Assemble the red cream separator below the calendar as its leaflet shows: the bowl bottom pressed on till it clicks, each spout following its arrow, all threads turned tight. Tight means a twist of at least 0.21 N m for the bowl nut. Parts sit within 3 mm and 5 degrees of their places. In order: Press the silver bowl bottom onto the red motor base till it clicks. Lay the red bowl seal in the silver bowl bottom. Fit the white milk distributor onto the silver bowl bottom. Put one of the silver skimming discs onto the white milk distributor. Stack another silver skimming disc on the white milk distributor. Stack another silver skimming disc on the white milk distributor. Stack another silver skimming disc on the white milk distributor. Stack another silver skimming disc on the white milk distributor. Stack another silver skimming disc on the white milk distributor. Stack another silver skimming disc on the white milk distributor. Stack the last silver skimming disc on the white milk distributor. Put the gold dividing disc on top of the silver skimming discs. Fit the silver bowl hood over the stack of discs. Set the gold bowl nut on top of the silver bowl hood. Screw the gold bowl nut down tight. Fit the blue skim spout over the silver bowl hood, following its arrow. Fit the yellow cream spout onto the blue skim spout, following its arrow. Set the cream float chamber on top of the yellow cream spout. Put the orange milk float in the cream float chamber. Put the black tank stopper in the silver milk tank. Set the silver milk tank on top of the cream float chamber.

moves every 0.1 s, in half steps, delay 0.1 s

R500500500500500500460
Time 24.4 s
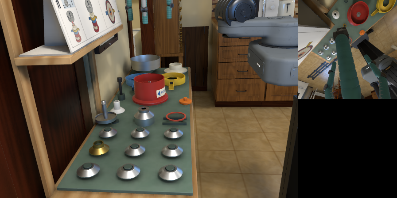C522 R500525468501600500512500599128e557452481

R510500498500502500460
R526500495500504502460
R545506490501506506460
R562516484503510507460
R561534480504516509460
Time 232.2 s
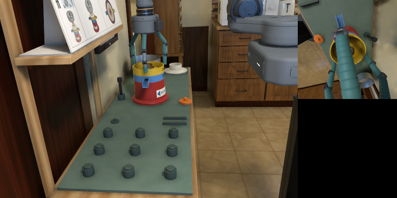C522 R496573509501600499408500462128e542463506

R500472500
hold
R500498500500500500500
hold
hold
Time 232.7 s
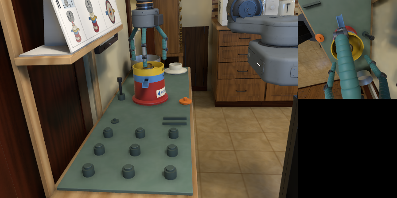C522 R496568509500600500408500462128e545461506

R503488507500504500460
R508478519500508500460
R516478542500514500460
R525486567500522500462
R531496588500532500500
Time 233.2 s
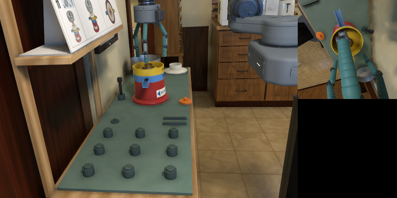C522 R498564515500600500405500469108e548460508

R537504599500542500500
R539512601500548500500
R539516601500550500500
R537518601500554500500
R537520601500556500500
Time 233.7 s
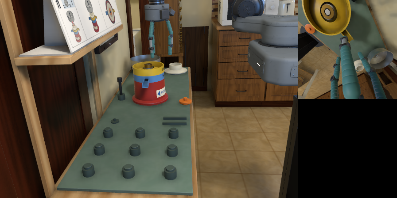C522 R508567541500600499401500510083e553461520

R537524601502558500500
R537526601502558500500
R537526601502556500500
R537528599502556500500e514532563
R537530599502554500500
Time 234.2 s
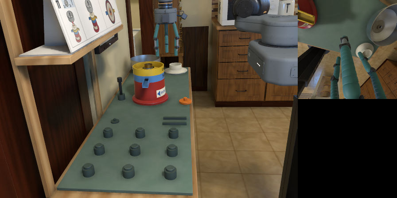C522 R518573568500600499420501560082e556466536

R536532597502550502500
R536536597502546502500
R534538593502540500500
R529536582502532500500
R522534565502522502500
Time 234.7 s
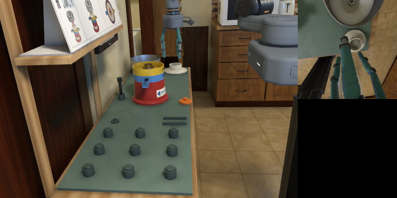C522 R527583594500600499453501588083e559478553

R511532539502512502500
R505528515502506500500
R499522504
R498514500
R498506500
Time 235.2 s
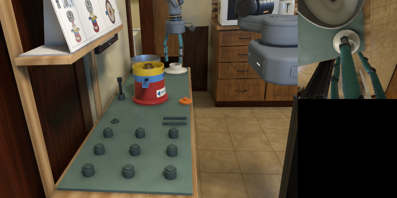C522 R530590601500600499462501592083e559486560

hold
hold
hold
R498512500
R496522501
R496526501
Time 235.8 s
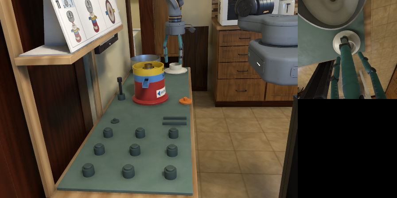C522 R529592601500600499461501592082e559487561

R498524500
R500520502
R502514500
R500506500
R500502500
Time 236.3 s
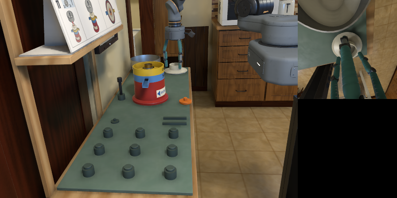C522 R529598602500600499461501592083e557491562

hold
hold
R500500500500500502475
hold
hold
hold
